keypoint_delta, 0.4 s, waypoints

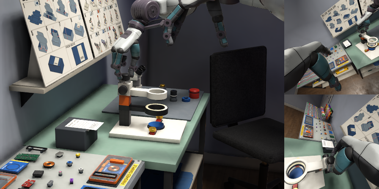R -56 445 1692, 0 100 0, -74 0 -68, 21, tips 21 30 153, 24 86 154, 9 56 87. L 152 236 1269, 0 100 0, 98 0 -22, 119, tips 22 14 152, 30 -130 154, 6 -130 154. Base. Camera 662, 0 30 96, 100 -1 0

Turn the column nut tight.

R500500500487500489511500511t479512500i520488500m500500500 L500500500 B500500500
